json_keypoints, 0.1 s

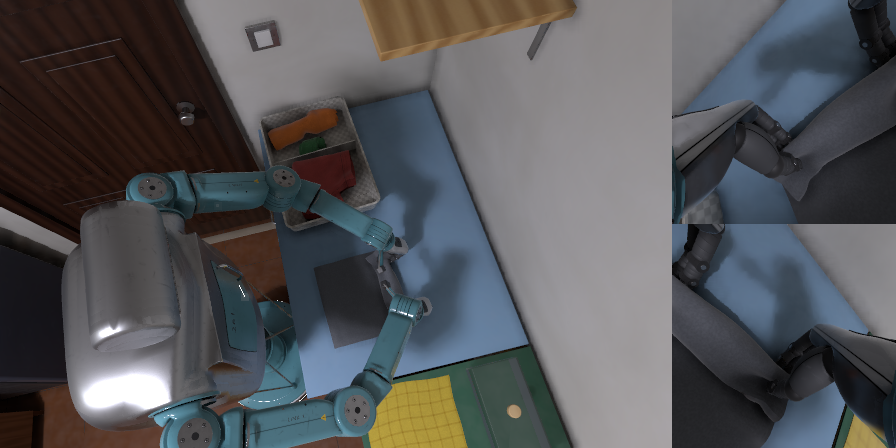R 542 -108 818, -34 1 -94, 94 0 -34, 15, tips 15 25 125, 22 56 127, 4 53 127. L 546 70 818, -34 0 -94, -94 0 34, 14, tips 15 -23 125, 22 -51 126, 4 -52 126. Base. Camera 363 -256 2044, 5 37 -93, 95 -32 -7
{"right": {"points": [582.5, -108.9, 931.4, 525.6, -108.0, 824.3, 558.7, -107.9, 812.5], "thumb": [15.2, 24.7, 125.3], "index": [21.5, 56.2, 126.5], "middle": [3.6, 53.3, 127.2]}, "left": {"points": [586.2, 69.8, 931.1, 529.7, 69.8, 823.9, 561.4, 69.7, 812.5], "thumb": [15.1, -23.0, 125.3], "index": [22.0, -51.2, 125.8], "middle": [4.0, -52.4, 126.5]}, "base": [0.0, 0.0, 0.000]}

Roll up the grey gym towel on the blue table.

{"right": {"points": [581.8, -109.2, 930.8, 531.7, -108.3, 821.3, 550.9, -108.2, 814.4], "thumb": [16.1, 44.7, 120.3], "index": [20.5, 42.2, 121.5], "middle": [4.6, 46.3, 123.3]}, "left": {"points": [585.1, 69.9, 929.8, 535.0, 69.9, 820.3, 553.9, 69.9, 813.5], "thumb": [16.1, -39.0, 121.3], "index": [20.0, -43.2, 122.9], "middle": [4.0, -48.3, 123.5]}, "base": [0.1, 0.0, 0.000]}
